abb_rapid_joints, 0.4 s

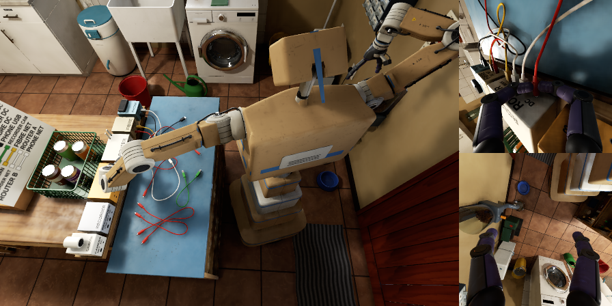R joints 10 131 7 129 -73 42 44, 227 -439 266, 0 0 -100, 0 100 0, 126, tips 0 -74 146, 0 74 147. L joints 52 102 -134 61 46 44 96, 189 711 47, 67 -16 -73, -69 24 -68, 5, tips 0 11 130, 0 -11 129. Torso joints 568. Base. Camera -453 344 1077, 47 -9 -88, -24 -97 -3
T_ROB_R: MoveAbsJ [10.4,131.2,6.6,129.3,-73.3,41.8,44.5], vmax, fine, tool0;
T_ROB_R: g_MoveTo 126.1;
T_ROB_R: Set_thumb [0.0,-74.4,146.1];
T_ROB_R: Set_index [0.0,73.6,146.7];
T_ROB_L: MoveAbsJ [52.5,101.8,-133.7,60.7,45.9,43.7,96.2], vmax, fine, tool0;
T_ROB_L: g_MoveTo 5.4;
T_ROB_L: Set_thumb [0.0,11.5,129.8];
T_ROB_L: Set_index [0.0,-10.5,129.5];
Set_torso [567.7];
Set_base [0.0,0.0,0.0];

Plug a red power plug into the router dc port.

T_ROB_R: MoveAbsJ [10.3,131.2,6.7,129.3,-73.3,41.8,44.6], vmax, fine, tool0;
T_ROB_L: MoveAbsJ [56.6,101.2,-136.6,58.3,45.3,45.0,96.8], vmax, fine, tool0;
T_ROB_L: g_MoveTo 0.0;
T_ROB_L: Set_thumb [0.0,-1.1,122.3];
T_ROB_L: Set_index [0.0,10.9,112.9];
